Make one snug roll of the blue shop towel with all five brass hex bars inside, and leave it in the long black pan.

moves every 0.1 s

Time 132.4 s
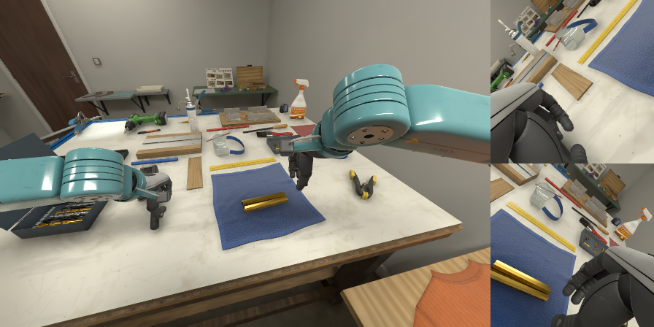C536 R531563322500600500499500600026t515526624i521568625m504567625e603529288 L446587322500600500508500400012t517472608i517433611m506457576e380537269 E500535

Lt501523517i501473517m498485536
Lt500532514i502466511m498453546
Lt500529507i504477504m499441534
Lt498519500m500458514
Lt497510498i502495499m500478501
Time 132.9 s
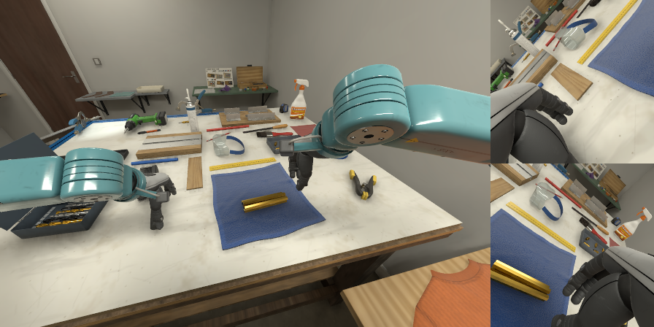C536 R531563322500600500499500600026t515526624i521568625m504567625e603529288 L446587322500600500508500400094t518508624i520397625m504403626e380537269 E500535

Lm500491499
hold
hold
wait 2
R499501499499500501500
R496502498498501503500
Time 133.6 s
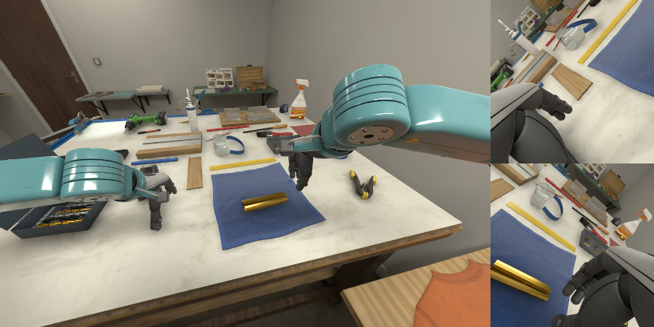C536 R531563322500600499499501600026t515526624i521568625m504567625e603529288 L446587322500600500508500400096t515513623i521394624m504394625e380537269 E500535

R493504495497503506500e502499499
R490507493495504509500e503498498
R487508490493505512500e504501498
R484509488490507515500e504501498
R482509485488509518500e505502497
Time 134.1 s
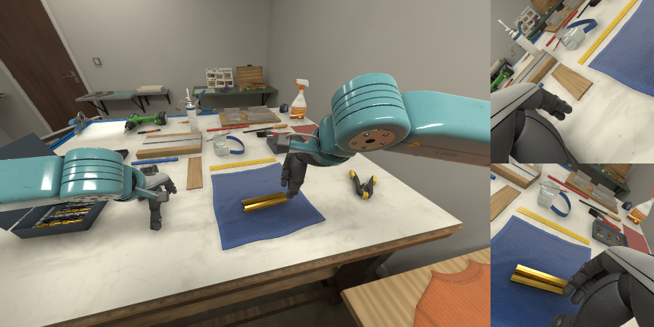C536 R524566317481598489506512599026t515526624i521568625m504567625e604529287 L446587322500600500508500400096t515513623i521394624m504394625e380537269 E500535

R480509482485512520500e505502497
R478508479482514521500e505502497
R476507477479517523500e504502497
R475504476475520524500e505503497
R476501476471523524500e507503496
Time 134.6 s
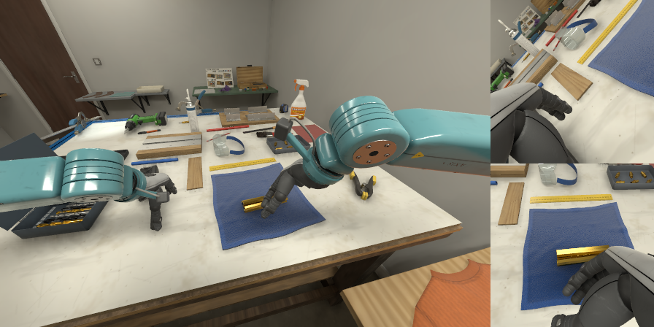C536 R511570305440574470521551584026t515526625i521568625m504567625e606530286 L446587322500600500508500400096t515513623i521394624m504394625e380537269 E500535

R477497477467525524500e508503495
R477494477463528524500e508504495
R475485478456530526500e507504495
R473473482448533529500e509504494
R476465491441535530500e508506494
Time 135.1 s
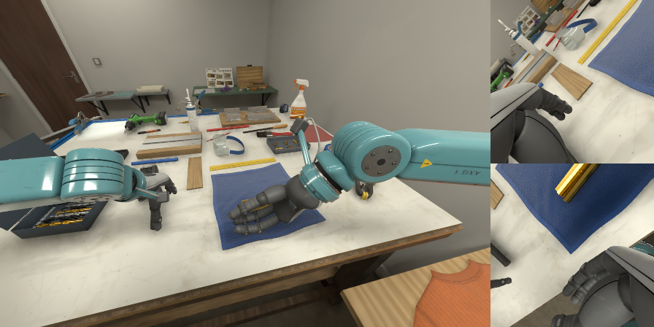C536 R496561294403514480511599513026t515526625i521568625m504567625e610531283 L446587322500600500508500400096t515513623i521394624m504394625e380537269 E500535

R482462503436536530500e510507493
R489463517433536529500e510507493
R497463531437534528500e508508494
R505466542443532528500e506510495
R513474550446532528500
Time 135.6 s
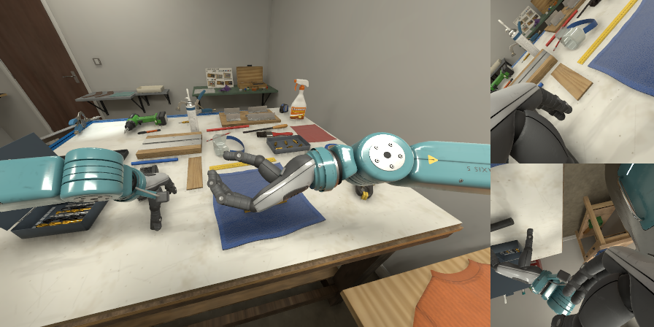C536 R492540307417481553445545430026t515526625i521568625m504567625e614535280 L446587322500600500508500400096t515513623i521394624m504394625e380537269 E500535

R522486555447533526500
R529499555448533524500
R535512552450533523500e507508494
R539524546451533521500e506511495
R542534537453532518500
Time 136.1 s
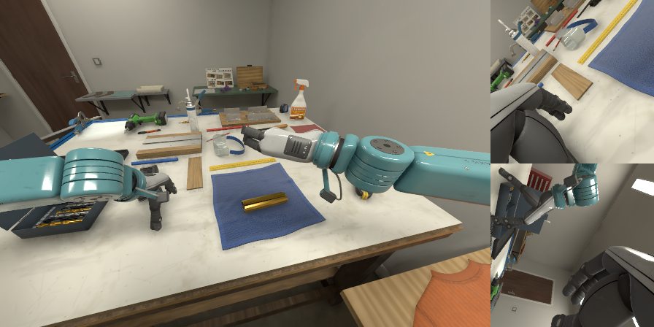C536 R509544337464529589412460477026t515526625i521568625m504567625e617539277 L446587322500600500508500400096t515513623i521394624m504394625e380537269 E500535

R542541527455532516500
R541545516458531514500
R539546506460529511500
R536544498463527509500
R532541491467525507500e502506497
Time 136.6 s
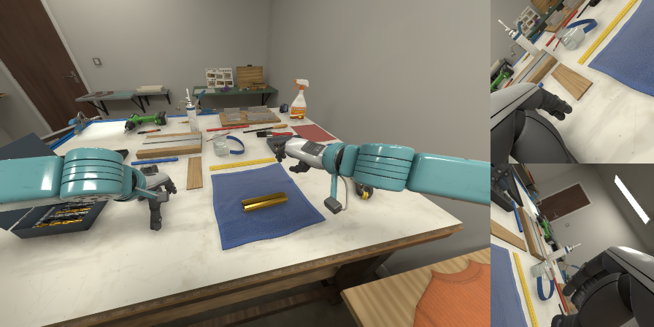C536 R531569343492583555433454559026t515526625i521568625m504567625e619540274 L446587322500600500508500400096t515513623i521394624m504394625e380537269 E500535

R528538485470523505500
R525533482473520503500
R521527482477517502500
R517522483481514501500
R514517484484512500500
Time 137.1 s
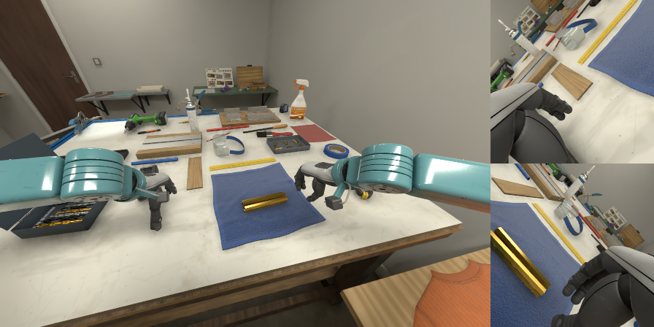C536 R544586332499599514462487592026t515526625i521568625m504567625e621543273 L446587322500600500508500400096t515513623i521394624m504394625e380537269 E500535

R510512487488509500500
R507507491492506500500
R504504495495503500500
hold
R500500500
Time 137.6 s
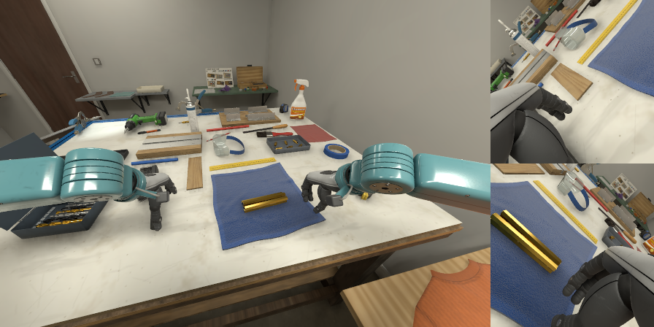C536 R548590328500600500472500596026t515526625i521568625m504567625e621543272 L446587322500600500508500400096t515513623i521394624m504394625e380537269 E500535

hold
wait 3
R500508500 L510502498500499500500t500492502i500502501m500503500
R500516500500500499500 L522504496500497500500t500486502i500507501m500508500
R500519500 L535507493500496500500t500484501i500511501m500513500
R500516500 L543509492500495500500t500488500i500513500m500513500
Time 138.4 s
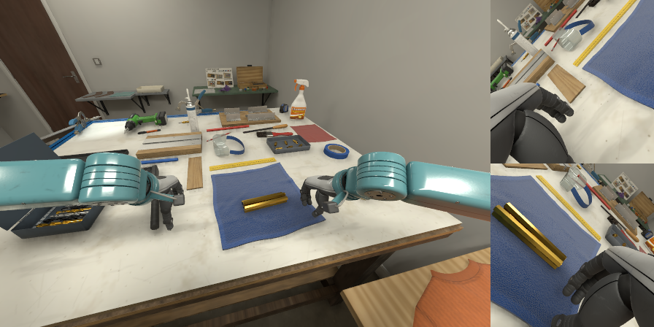C536 R548595328501600500472500596026t515526625i521568625m504567625e621545272 L455589320500600500512500401083t515500625i521402626m504402625e386537277 E500535

R500509500 L547510490500495500500t500490500i500511500m500512500e547501539
L549510490500494500500t500488500i500512500m500512500e552500537
R500500500 L550510490500494500500t500486500i500512500m500512500e555503533
L549510490499495500500t500488500i500512500m500512500e557506527
L547510491499495500500t500490500i500512500m500512500e555505521
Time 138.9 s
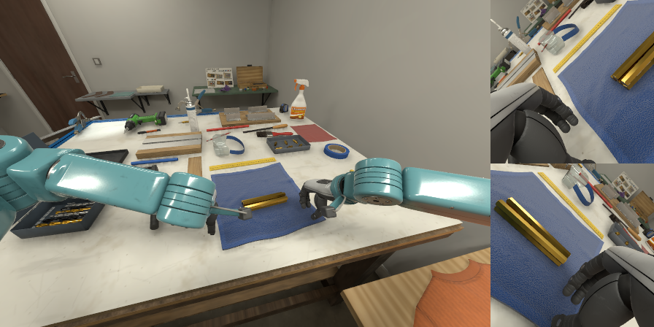C536 R548597327501600500472500596026t515526625i521568625m504567625e621546272 L478593316500600500521500402050t515484625i521419625m504419625e413538295 E500535

L543509492500495500500t500492500i500512500m500512500e553495514
L533507493500496500500t500498500i500502500m500501500e541493508
L522504495i500502500m500501500e526497504
L511503498500499499500t500500499i500501500m500501500
Lt501494499i500506499m500504500
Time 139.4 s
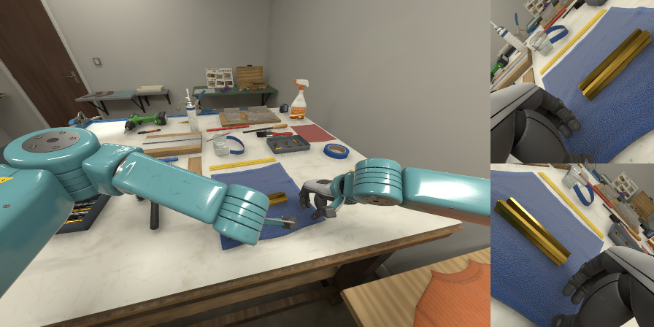C536 R548597327501600500472500596026t515526625i521568625m504567625e621546272 L496597312500600500528500404032t515477624i521430626m504429625e432537300 E500535

Lt500498500i500502500m500502500
Lt500498500i500502500
R500502500 L499501500i501500500m500501500
R500509502 L499508501t500496499i500503499
R500516503 L500516502t500500501i500499500
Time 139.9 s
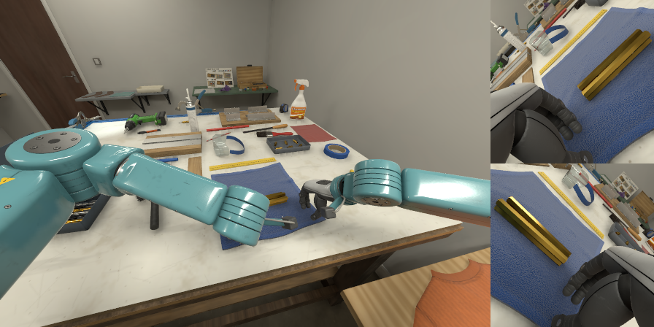C536 R548599328501600500472500596026t515526625i521568625m504567625e621547273 L496599312500600500528500404025t515473624i521434625m504432625e432538300 E500535

R500517502 L500517502i500499500
R500514501 L500514501
R500511500 L500511500t500501500
R500508500 L500509500
R500505500 L500505500
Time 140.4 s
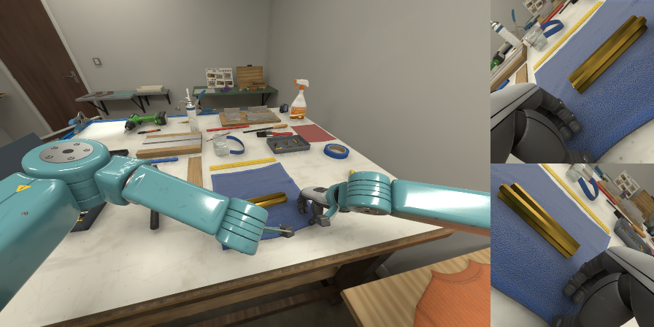C536 R548605328501600500472500596026t515526625i521567625m504567625e620550273 L496605313500600500528500404026t515473625i521433625m504433625e432542300 E500535

L500504500i500500501
R500503500500500500500m500501500
hold
Li500499500
Rt500503500i500497500m500498500 Lt500497500i500503500m500502501
R500503501t500505500i500495500m500496500 L500504501t500495500i500506500m500504501
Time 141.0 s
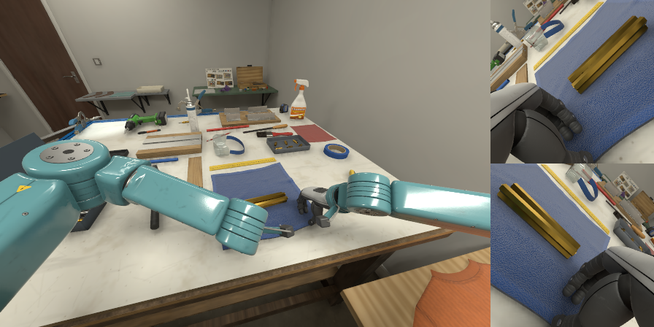C536 R548605329500600501472499596025t515527625i521567625m504567625e621550273 L496605313501600500528500404025t515473625i521434625m504433625e432542301 E500535

R499503503t500505500i500495500m500496500 L499504503t500494500m500505500
R499503504t500505500i500495500m500496500 L499504503t500495500i500506500m500505500
R499503503t500505500i500495500m500496501 L499504503t500495500i500506500m500505500
R500503503t500505500i500495500m500496501 L499504503t500495500i500506500m500505500
R500503503t500505500i500495500m500496500 L498504504t500494500i500507500m500505500
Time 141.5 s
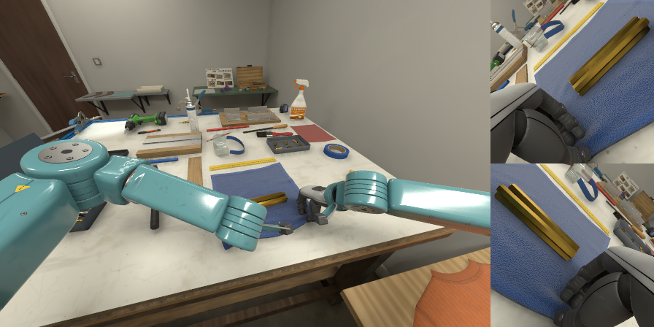C536 R547605330500600501472499596011t515533625i521559626m504560625e620550274 L496605315501600500528500404011t515467625i521442626m504441625e432542301 E500535

R499504504t500506500i500494500m500495500 L498504504t500493499i500507499m500505500
R499504504t500507500i500494500m500495500 L498505504t500498499i500508499m500505500
R500504503t501503499i500493499m500495500 Li500504499m500505500
R500504503i500492499m500495500 L499505503i500502499m500505500
Rt501501499i500493498m500495500 L499504502500500501500m500505500
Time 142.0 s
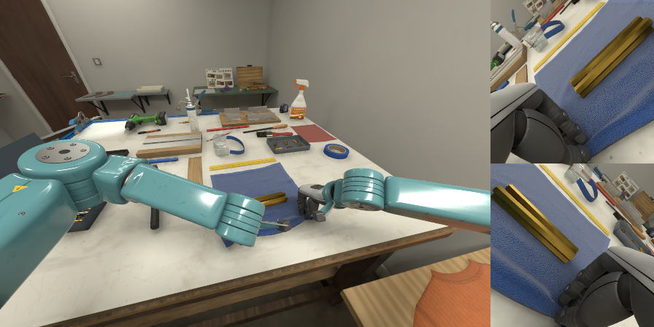C536 R547605332500600501472500596003t514534625i521552626m504553625e619550275 L495605316501600500528500404003t515468625i521451625m504449625e431542300 E500535

Rm500495500 Lm500505500
Rt501505499i500498500m500499500 Lt501489497i500506498m500502499
Rt502520494i498489496m500495497 Lt503474491i498516493m500506496
Rt505535485i497480490m501491494 Lt505461481i497524486m501510492
Rt507544477i497473485m501487492 Lt506458478i496526485m501511493
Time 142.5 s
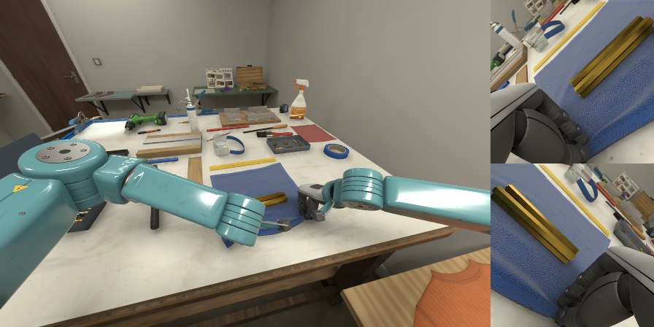C536 R546605332500600501472499596000t514534625i521550625m504550625e619550275 L495605316500600500528500404000t515466624i522452625m504453623e431542300 E500535

Ri497472484m501487492
Li496527484
R501500501m501486492 L499500501t506459478m502510495
R501495502 L499495502
R499489506 L498489506
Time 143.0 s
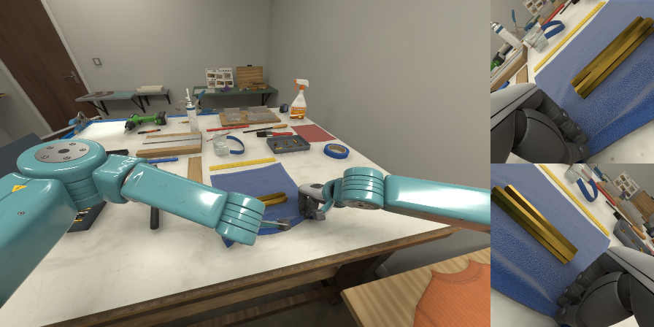C536 R547604332500600500472500596000t514535625i521550626m504549625e619550275 L495604316500600500528500404000t515465624i521452625m504454623e431542300 E500535

R497485509 L497485510t506459478m501511494e494487499
R496483513t506543476 L496484513
R496484516 L495484516
R495485518 L494485518
R495487519 L494486519
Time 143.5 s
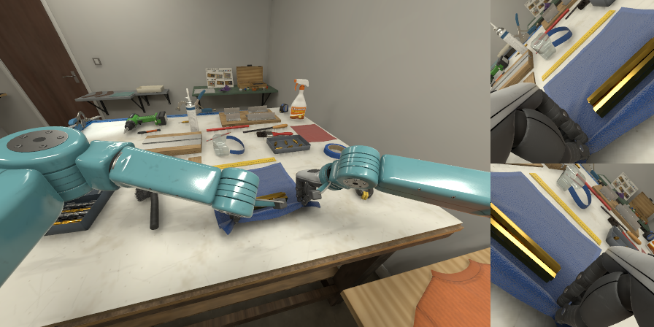C536 R544596339500600500472500596000t514536625i521550626m504549625e615547279 L493596324500600500528500404000t515465624i521452625m505454624e427536299 E500535

R495490518e490492510 L495489518
R495493517 L495493517
R497496511 L497497511
hold
L500500501
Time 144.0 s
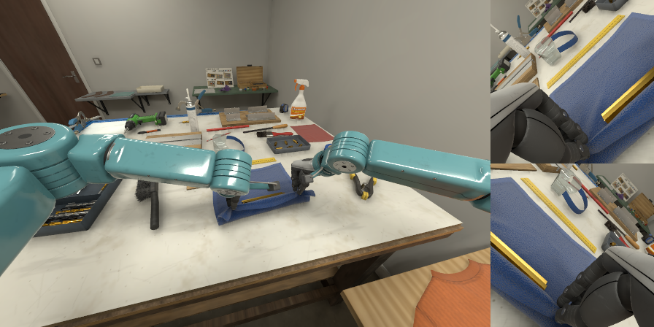C536 R542593346501600500472500596000t514536625i521550626m504549625e611545283 L491593330500600500528500404000t515465624i521452625m505454624e426535299 E500535

hold
hold
hold
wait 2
R498502509 L497501508
R495503517 L495503517
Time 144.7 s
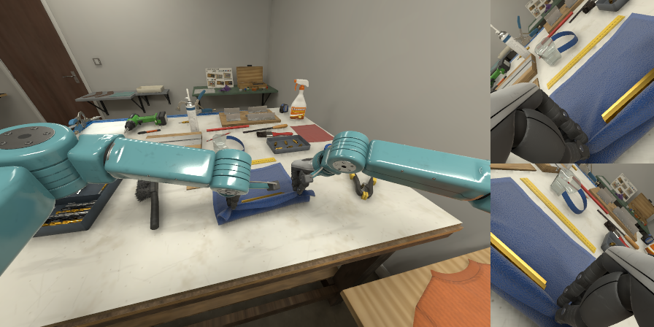C536 R542593347500600500472500596000t514536625i521550626m504549625e611545283 L490593332500600500528500404000t515465624i521452625m505454624e425535299 E500535

R493504520 L494504520
R494505518 L494505518
R496506515 L495506515
R497507512 L496507512
R497508510 L497508510e500501500
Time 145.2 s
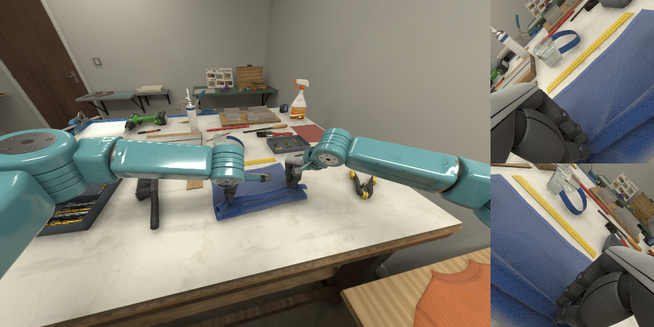C536 R540596355500600500472500596000t514536625i521550626m504549625e605546288 L488596340500600500528500404000t515465624i521452625m505454624e424537299 E500535

R498508509t506542478i496472485 L498508509t505460479
R499508508t505533484i498481490m501493495 L498508508t504468486i497519490m500505496
R498508506t502518494i499493496m501499498 L498508506t501482495i499506497m499498500
R498507507t501500499i500509500m500510500 L498507506t500500499i500490500m499487501
R498505507t501492499i500518500m500516500 L498505507t500509500i499486499m498481501
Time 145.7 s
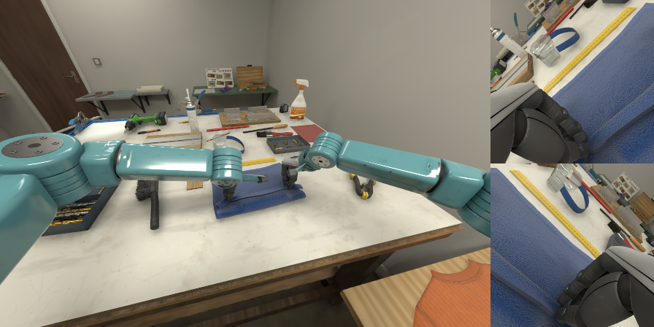C536 R538600360500600500472500596001t515537625i521553626m504553625e602549290 L487600344500600500528500404000t516463624i522448626m505449624e424539299 E500535

R498504508t501487499i500518499m500519500 L498504508t499514500i499480499m499480501
R497504509t500489500i500512499m500511500 L498504509i499486499m499488500
R497504511t500496501i500502500m500503501 L497504511t500504500i500495500m500497500
R496504513 L496504513i500501501
R495503514t500501500 L496503515
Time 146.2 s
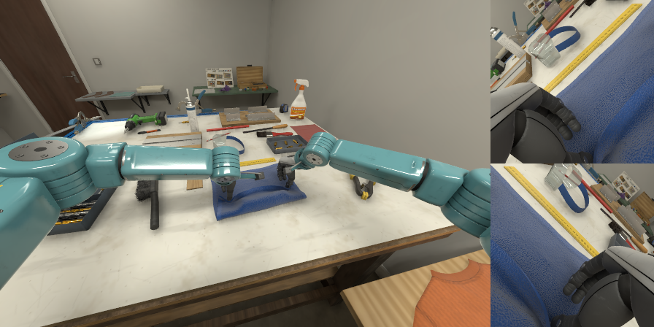C536 R537602365501600500472500596028t515525625i521568625m504568626e597550292 L485602350500600500528500404028t515475624i521431625m504432625e425541299 E500535

R496502515m500499500 L495502515t500499500
R496501516 L496500515i500501500
R495498516 L495498516
R495490517e484492508 L495490518
R494482521 L494482521
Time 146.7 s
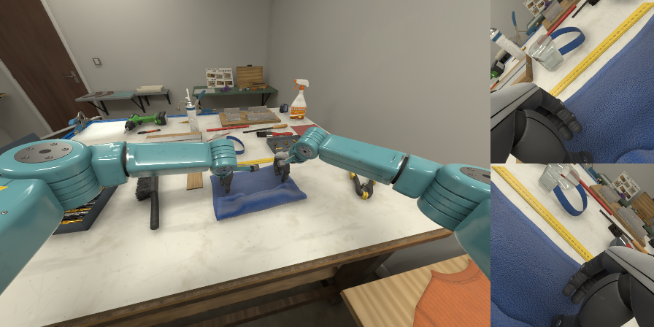C536 R534601373500600500472500596026t515526624i521568625m504568626e590549296 L482601358500600500528500404027t515474624i521433625m504432625e425541299 E500535

R492484529 L492484529e507493501
R489493535 L490493535e513498503
R490499533 L490500533
R493501525 L492501524
R497501513 L496501512
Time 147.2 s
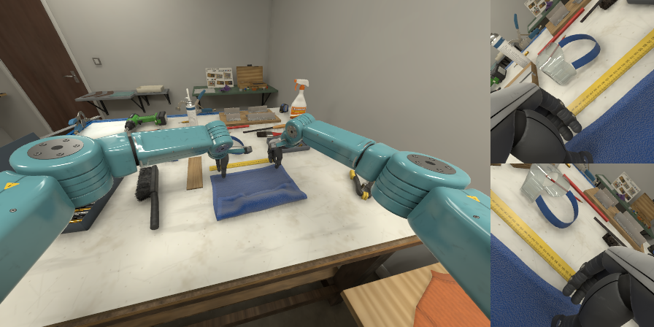C536 R530597389500600500472500596026t515526624i521568625m504568626e570548301 L478597373500600499528499404027t515474624i521433625m504432625e431540300 E500535

L500500504
hold
L500500500
R500502501 L499502500
R499509503 L499509502
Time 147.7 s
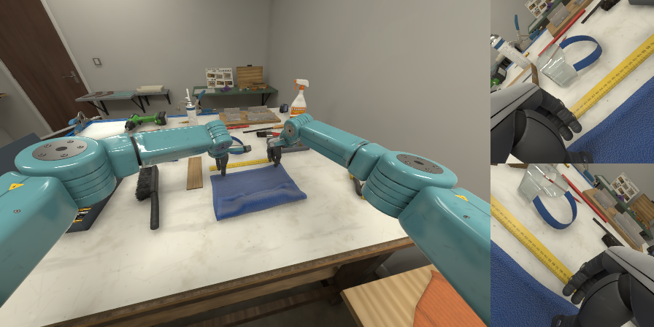C536 R529598390500600500472500596026t515526624i521568625m504568626e567548301 L478598375500600500528500404027t515474624i521433625m504432625e431541300 E500535

R498516504 L499516504
R499517504 L499517503
R499513503 L500514501
R500511501 L500510501
R500509500 L500509501
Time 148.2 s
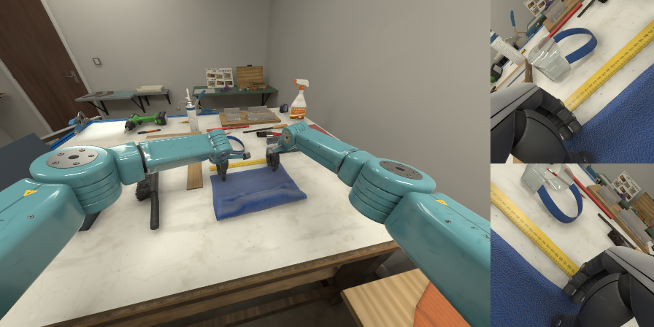C536 R529605392500600500472500596026t515526624i521568625m504567626e562552301 L477605376500600500528500404027t515474624i521433625m504432625e433545300 E500535

R500505500 L500506500
R500504500
Lm500500501
hold
Rt500502500i500497500m500497500 Lt500498500i500502500m500502500
R501504499t500504500i500495500m500495500 L501504499t500496500i500505500m500505500
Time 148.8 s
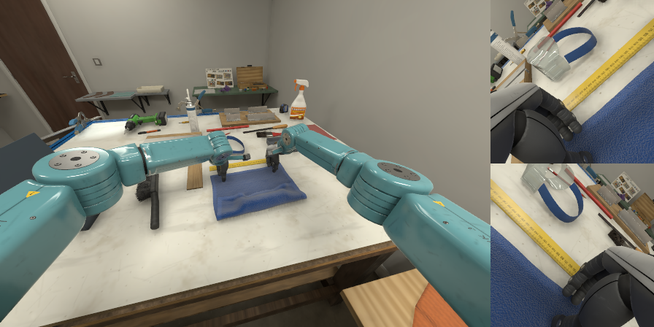C536 R529605392500600501472499596025t515526624i521567625m504566625e562552302 L477605376500600500528500404026t515474624i521433625m504433625e433546301 E500535

R501504497m500495500 L501504497
R502504497t500504500i500495500m500495500 L501504496t500496500i500505500m500504500
R502504497t500504500i500495500m500495500 L501504497t500496500i500505500m500505500
R502504497i500495500m500495500 L501504497i500505500
R502504496t500504500i500495500m500495500 L501504496t500497500i500505500m500504500
